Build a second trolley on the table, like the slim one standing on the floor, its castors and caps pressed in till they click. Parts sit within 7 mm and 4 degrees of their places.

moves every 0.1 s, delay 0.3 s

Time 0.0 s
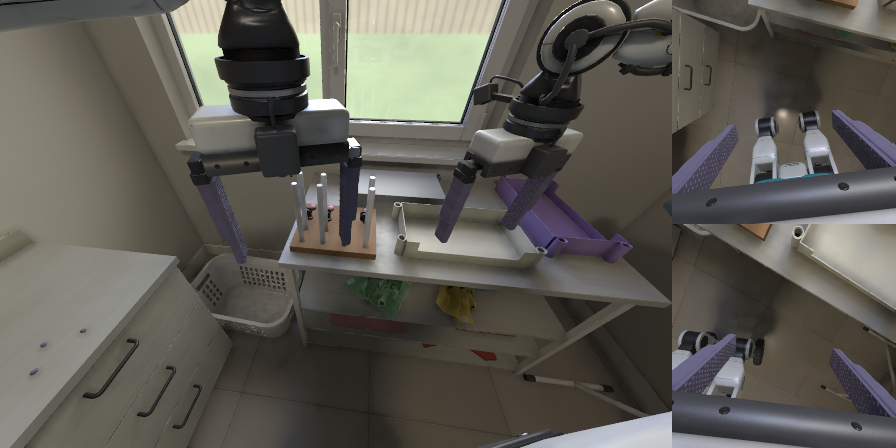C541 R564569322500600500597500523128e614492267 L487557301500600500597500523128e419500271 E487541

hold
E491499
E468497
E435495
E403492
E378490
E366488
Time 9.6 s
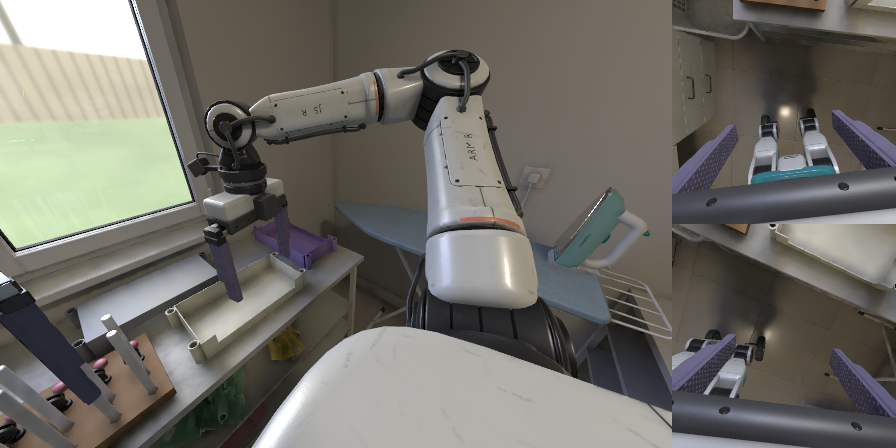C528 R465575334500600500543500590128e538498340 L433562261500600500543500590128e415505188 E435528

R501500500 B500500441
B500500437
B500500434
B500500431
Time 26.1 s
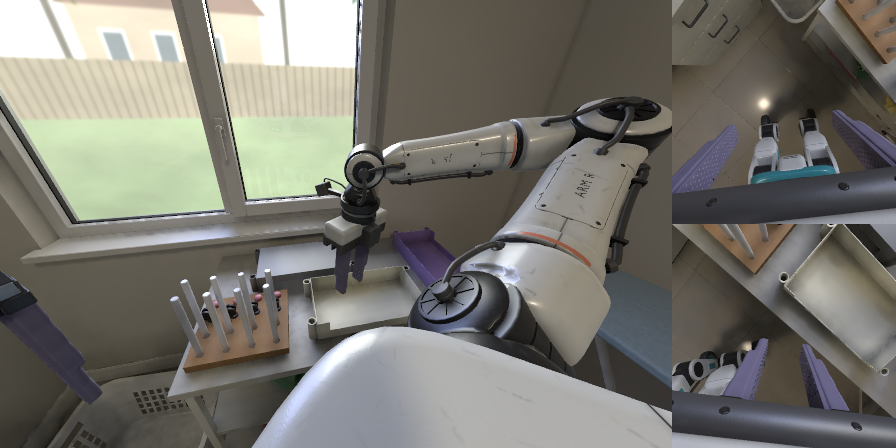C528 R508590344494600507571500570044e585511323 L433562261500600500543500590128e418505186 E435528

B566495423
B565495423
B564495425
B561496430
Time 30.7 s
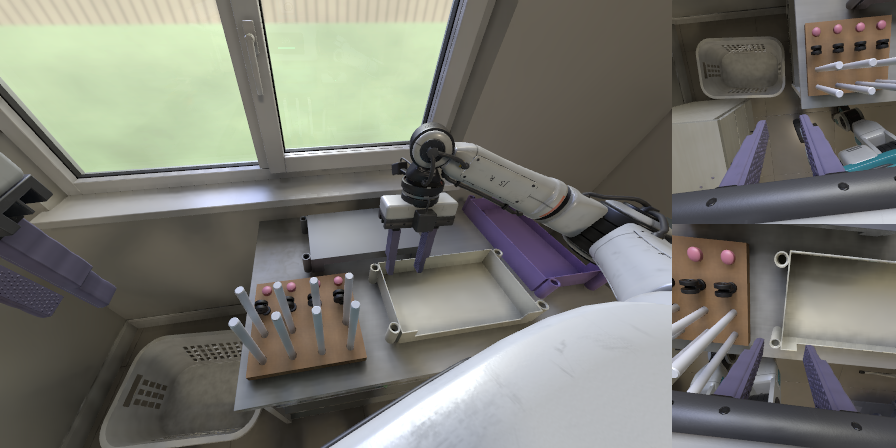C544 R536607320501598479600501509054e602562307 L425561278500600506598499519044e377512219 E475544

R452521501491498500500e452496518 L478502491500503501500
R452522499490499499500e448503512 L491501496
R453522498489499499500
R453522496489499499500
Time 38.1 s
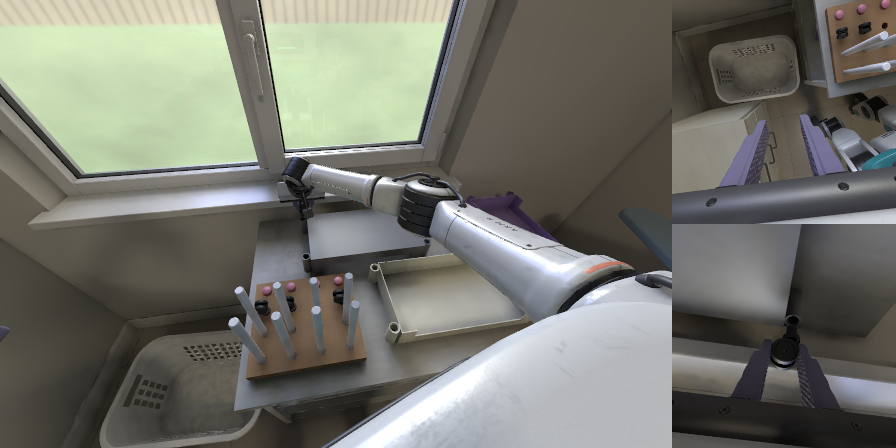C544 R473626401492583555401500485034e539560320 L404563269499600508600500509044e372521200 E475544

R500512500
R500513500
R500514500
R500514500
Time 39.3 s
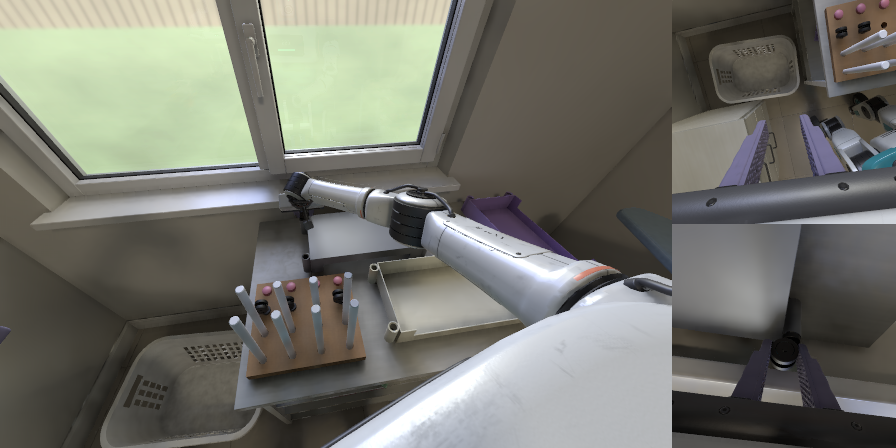C544 R472635403492582557401500485034e535565319 L404563269499600509600500509044e371521202 E475544

R501503499497499500520
R500501499
hold
R500501498
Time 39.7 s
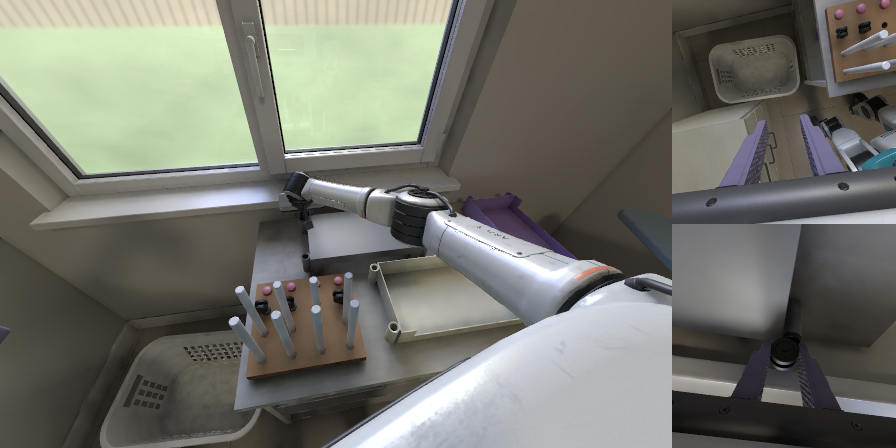C544 R473635402492582557401500485034e536564318 L404563269499600509600500509044e372521201 E475544

R501499500499500500500
hold
R500497500
R499486500
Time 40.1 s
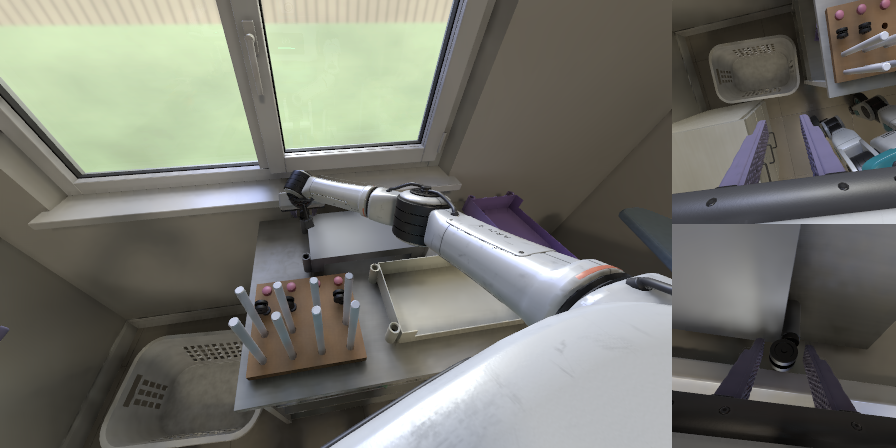C544 R473635401491583555401500485054e536564318 L404563269499600508600500509044e372521200 E475544

R500473500
R500469498
R499473494498500500500
R495485481496500499500e503497502
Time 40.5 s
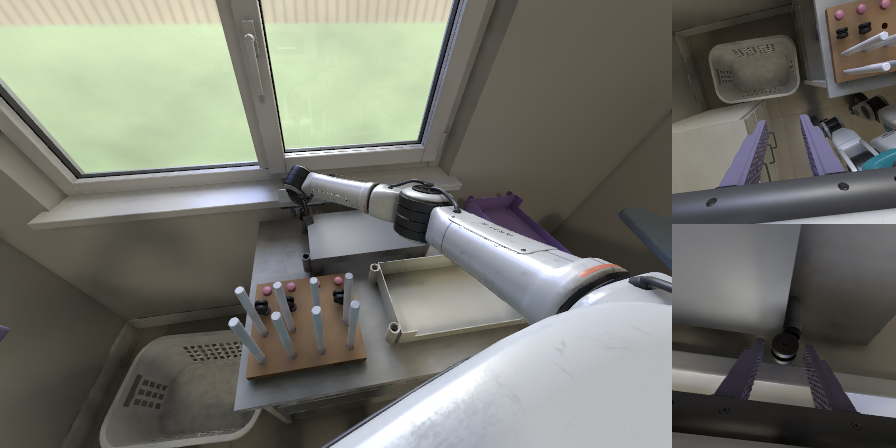C544 R473632401492583555401500485054e537563319 L404563269499600508600500509044e372521200 E475544

R491498467493500499500
R488507457491500498500
R487511452490500498500
R487513448489500498500
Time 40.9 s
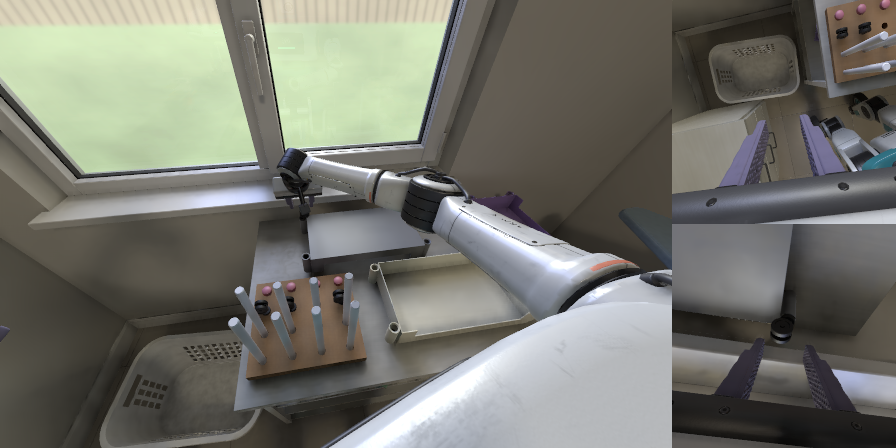C544 R471621395492585552401500485054e540559321 L404563269499600508600500509044e372521200 E475544

R487511448489500498500
R486509448489500499500
R486508448489501498500
R487507448489501498500
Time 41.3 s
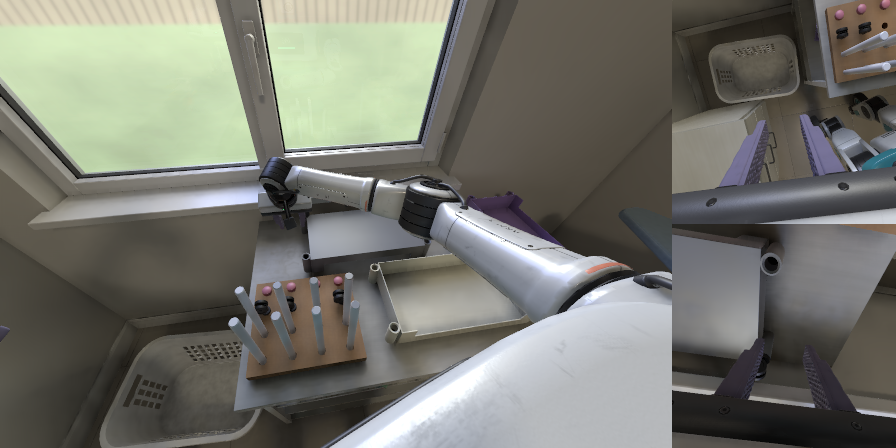C544 R466625374494592538401500485054e539561320 L404563269499600508600500509044e372521200 E475544

R486506448489500498500
R487505448489500498500
R486503448490500499500
R486502448489500499500
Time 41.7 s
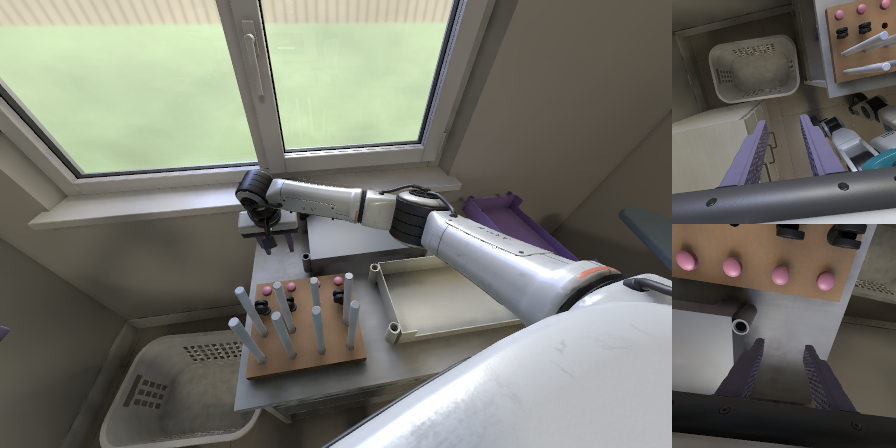C544 R459629351497597523401500486054e535564318 L404563269499600508600500509044e372521200 E475544

R487503450489500498500
R490508461492500498500
R493512473494500499500
R497509486
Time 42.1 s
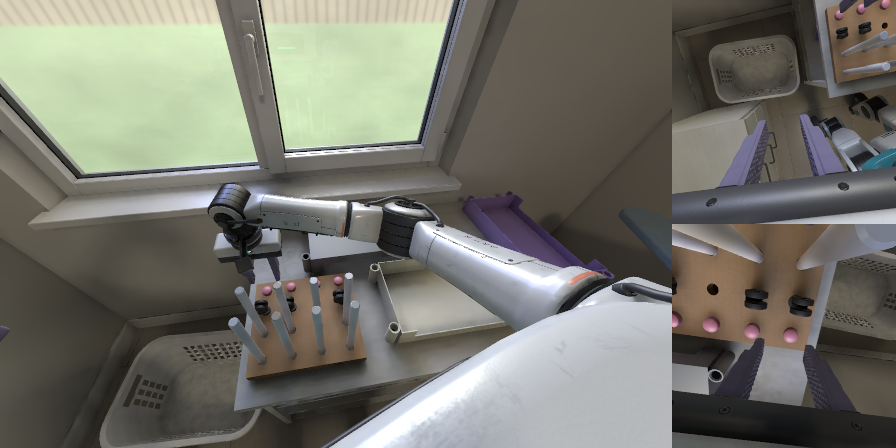C544 R453630328499600507401500486054e529567314 L404563269499600508600500509044e372521200 E475544

hold
hold
hold
R500513500
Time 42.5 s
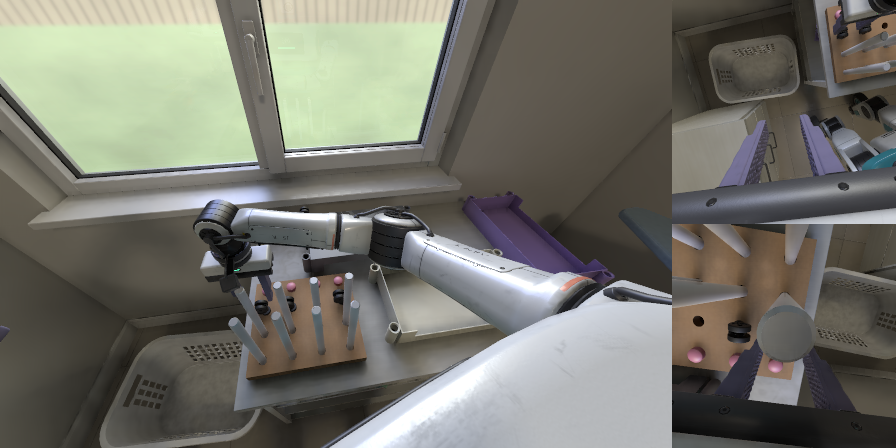C544 R451634318500600500401500486054e525570311 L404563269499600508600500509044e372521200 E475544

R501525500499500500500
R501528499
R500524500
R500515500
R500505500
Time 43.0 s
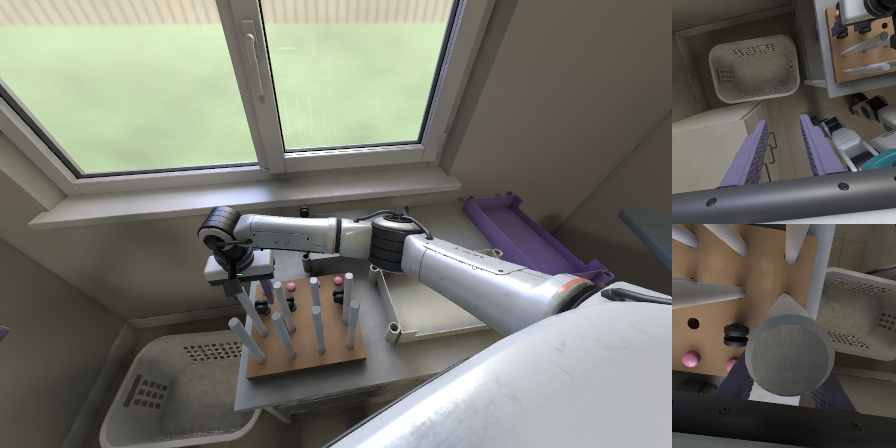C544 R451639318500600500401500486054e525572310 L404563269499600508600500509044e372521200 E475544

hold
R500500500500500500460
R500500500500500500460
R500500500500500500460
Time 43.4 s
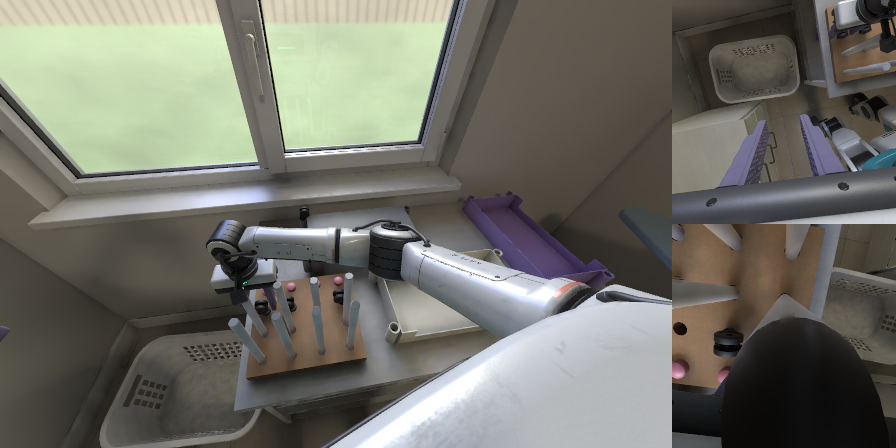C544 R451646318500600499401500486054e525575309 L404563269499600508600500509044e372521200 E475544

hold
R500500501500500500465
hold
R500500500
hold
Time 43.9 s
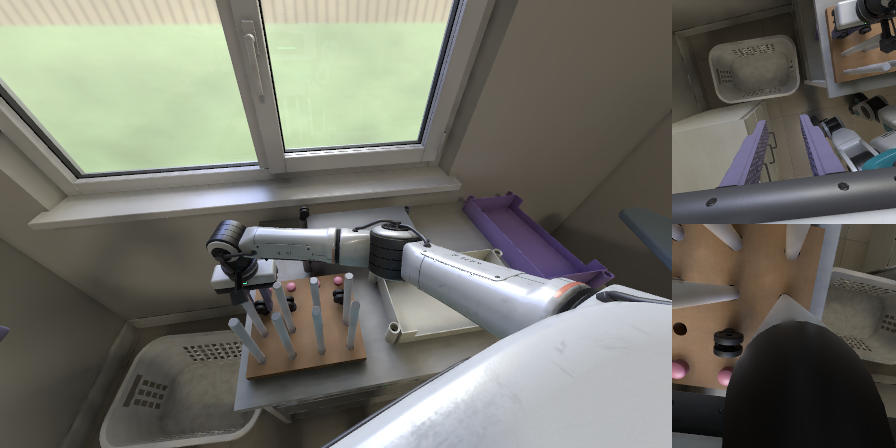C544 R451646318500600499401500486034e525575309 L404563269499600508600500509044e372521200 E475544

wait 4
R500485500
R501471501500498500500
R503469506500486500500
R506475511499472500500
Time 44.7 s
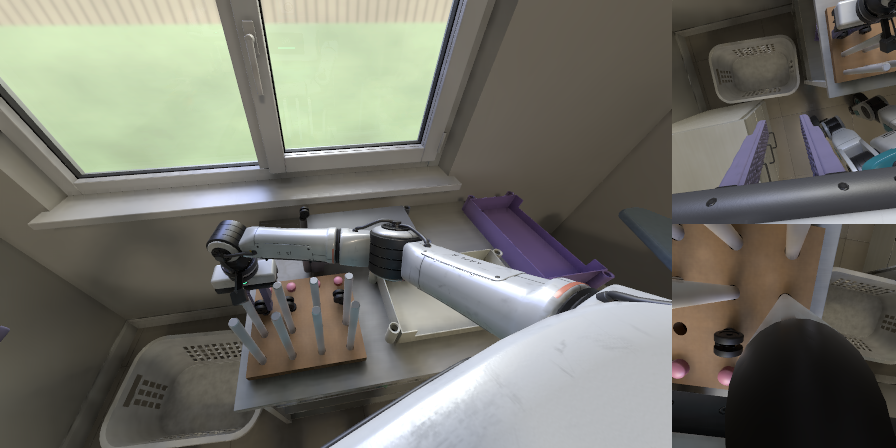C544 R451646318500600499401500486034e525575309 L404563269499600508600500509044e372521200 E475544

R508481516499463500500e506488509
R510486517499458500500
R512489518498456500500
R513489519498456500500
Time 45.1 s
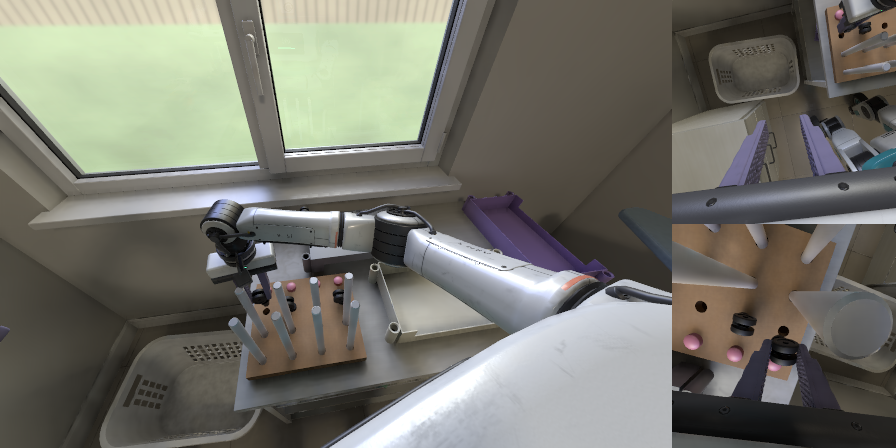C544 R452634320500600499406500465034e527569313 L404563269499600508600500509044e372521200 E475544

R515490520499456500500
R516490520499456501500
R518491521499456501500
R519492522500455501500
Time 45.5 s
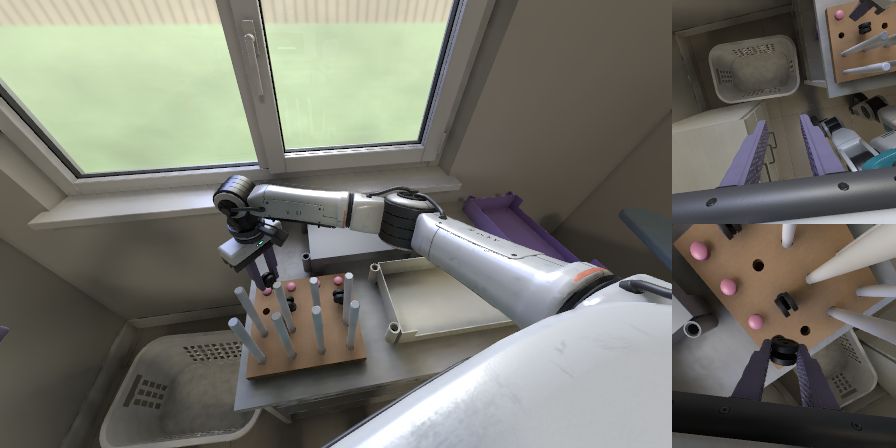C544 R457628328501600497447498415034e531563317 L404563269499600508600500509044e372521200 E475544

R519493521500455501500
R518494521500456501500
R518496520500456501500
R516497520500455501500
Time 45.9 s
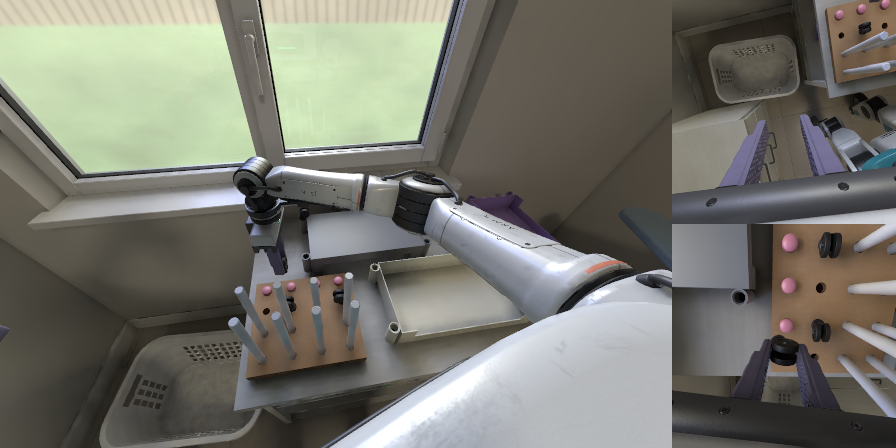C544 R465624337501600497512497401034e537558320 L404563269499600508600500509044e372521200 E475544

R514498518500455501500
R514500516501456501500
R512502514501456501500
R511504513501457500500
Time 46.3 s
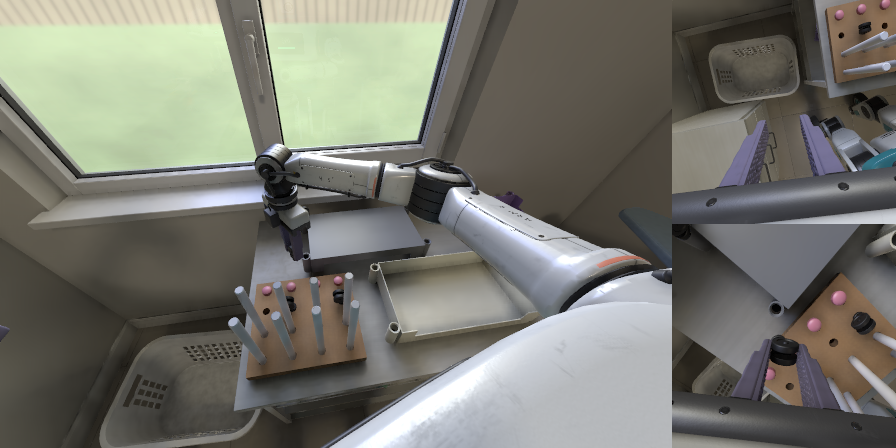C544 R473622346501600498571498430034e543555323 L404563269499600508600500509044e372521200 E475544

R509509510501464500500
R506513507501473500500
R503510504501485500500
hold
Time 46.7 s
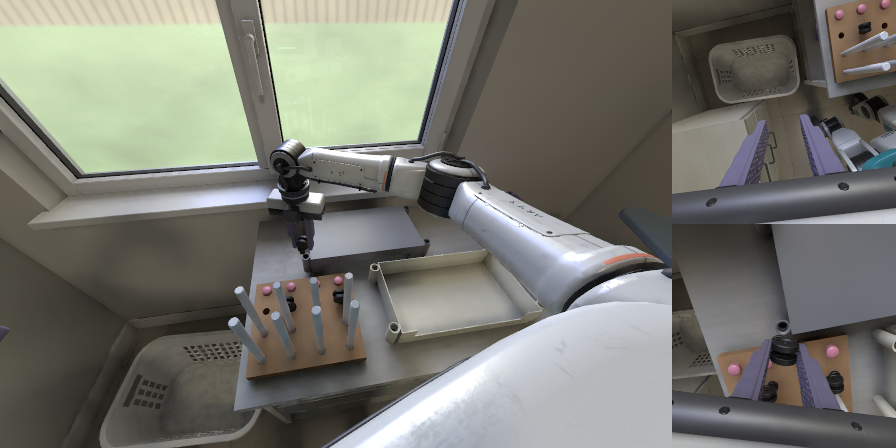C544 R478623352501600499598499481034e547553324 L404563269499600508600500509044e372521200 E475544

hold
hold
hold
hold
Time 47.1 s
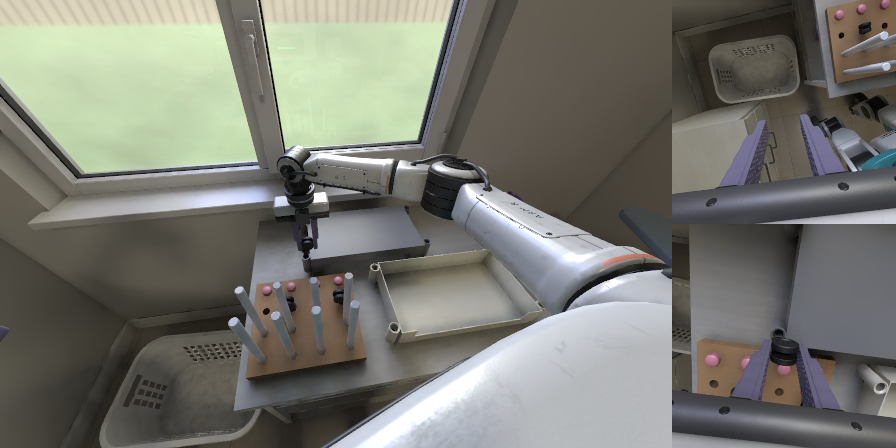C544 R480627355501600501599499515034e548554324 L404563269499600508600500509044e372521200 E475544

R499500500
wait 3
R500504500499499501500
R499508501
R500511501
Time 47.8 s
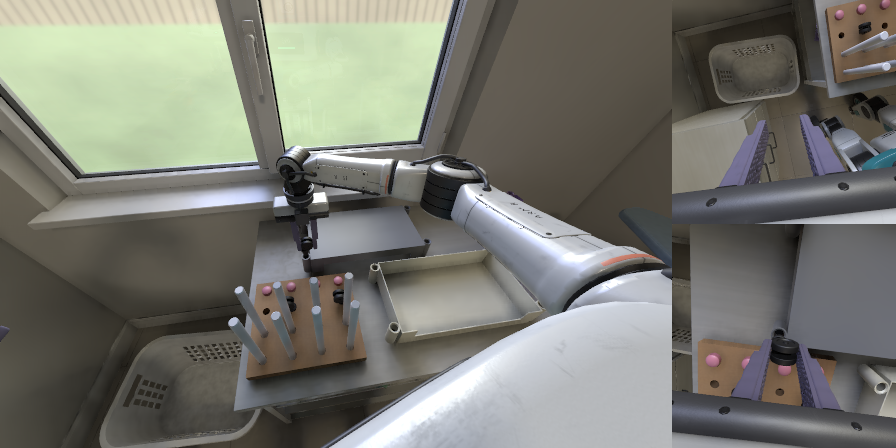C544 R480627355501600501599499514034e548554324 L404563269499600508600500509044e372521200 E475544

R500513500
R500513500
R500513500
R500513500
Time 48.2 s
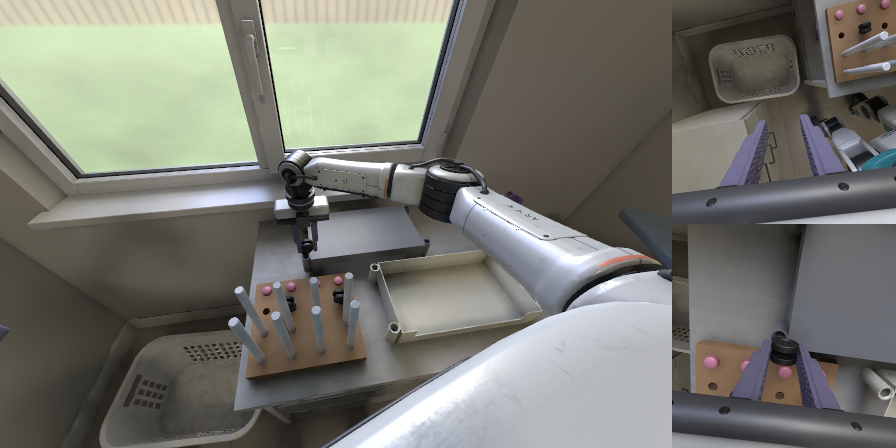C544 R480630355500600500599500515034e547555323 L404563269499600508600500509044e372521200 E475544

R500513500
R500517499
R501522499
R501522499
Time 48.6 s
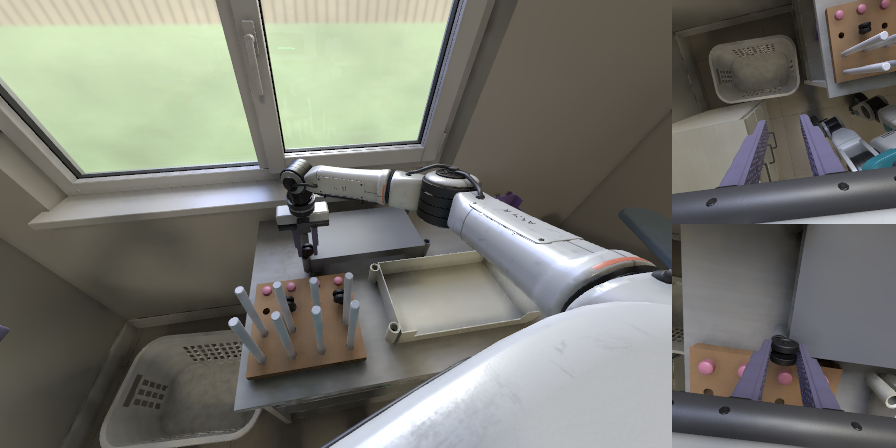C544 R480635356500600500599500515034e547558323 L404563269499600509600500509044e372521201 E475544

hold
R501522499499500500500
hold
R500520499
R500512499
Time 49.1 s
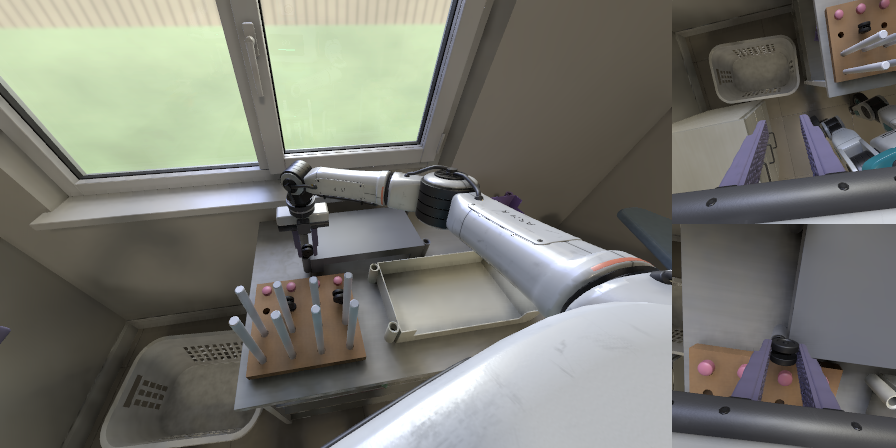C544 R479635356500600501599500515034e546558324 L404563269499600509600500509044e371521202 E475544

R500503499499500500520
R500501499
hold
hold
hold
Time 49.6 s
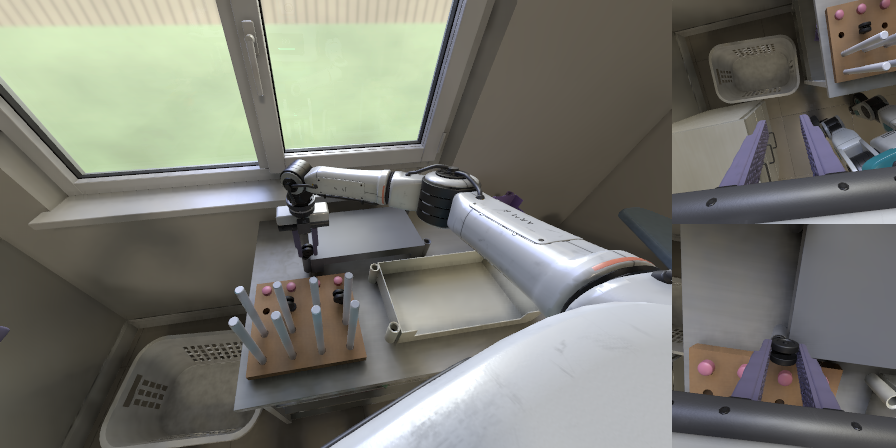C544 R480635356500600501599500515034e547558323 L404563269499600509600500509044e372521201 E475544

hold
R500497500
R500484500
R500470500
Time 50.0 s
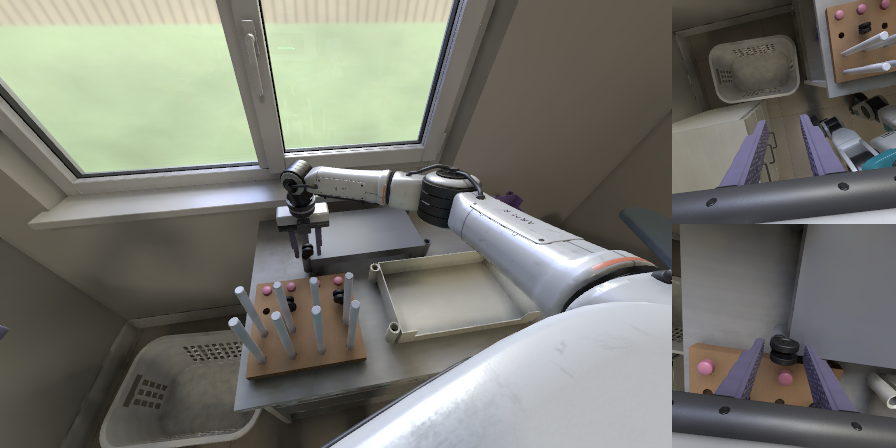C544 R480635355500600500599500515054e547558323 L404563269499600508600500509044e372521200 E475544

R500464497499500500500e501488504
R498466492496500499500
R493477479491500499500
R489489464486500498500
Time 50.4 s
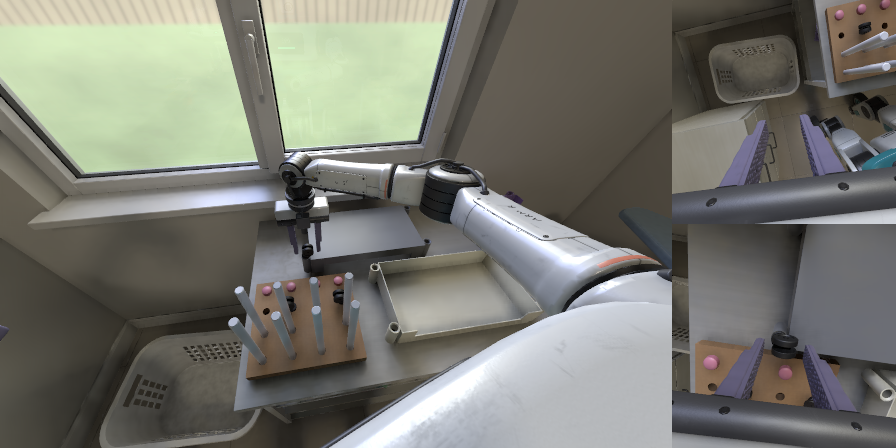C544 R480628355500600500599500515054e548555323 L404563269499600508600500509044e372521200 E475544

R486501453484500497500
R484510448484500497500
R484520448484501497500
R486525453484501498500
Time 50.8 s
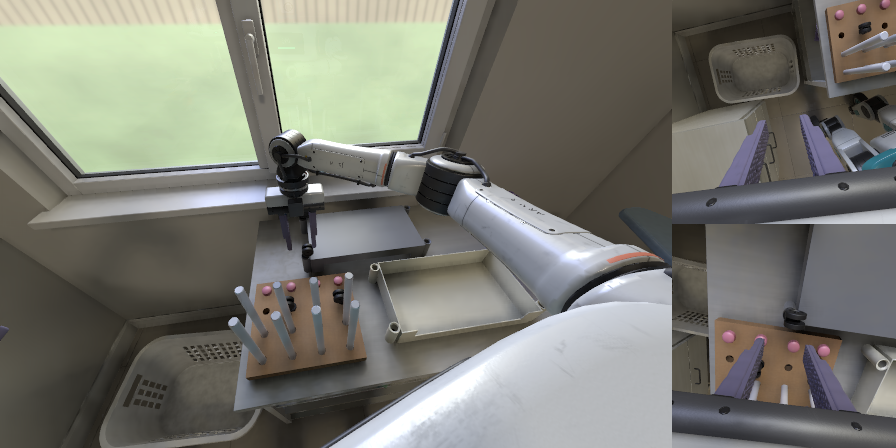C544 R477618346501599488599501515054e545552324 L404563269499600508600500509044e372521201 E475544

R490529465487500498500
R494529479491500499500
R497519490
R499506497499500500500
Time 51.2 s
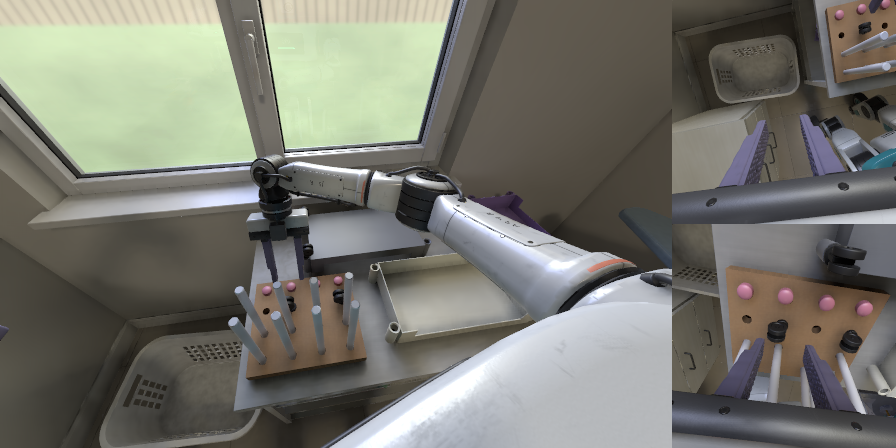C544 R470625324505593464599500514054e537559320 L404563269499600508600500509044e372521201 E475544

hold
hold
R500513501
R500525501
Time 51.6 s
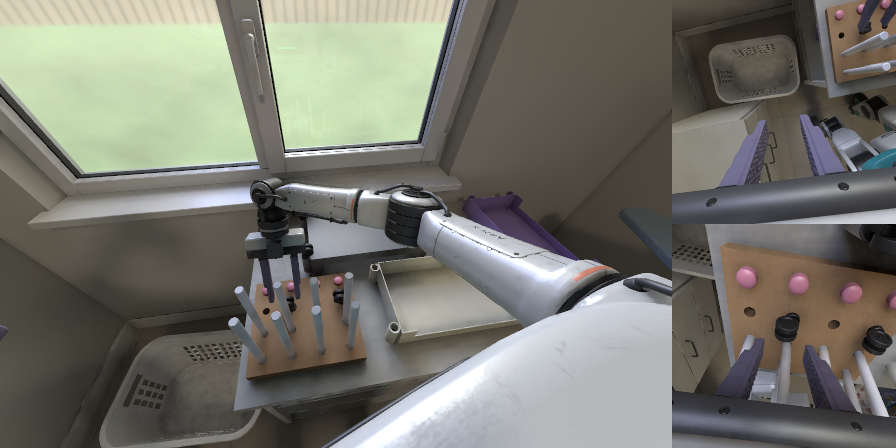C544 R468633318506590456599500514054e533564317 L404563269499600508600500509044e372521200 E475544

R501529500
R501526500
R500515500
R500505500
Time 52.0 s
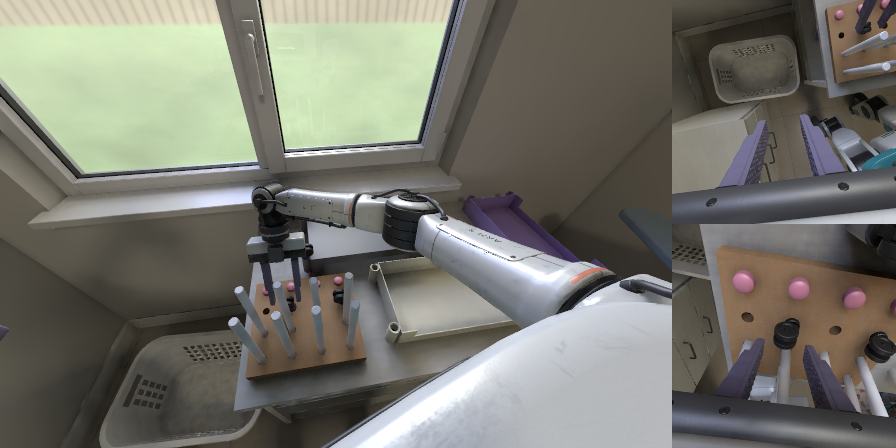C544 R468638318506590456599500514054e531565316 L404563269499600508600500509044e372521200 E475544

hold
R500500500500501500460
R500500501500501500460
R500500500500500500460
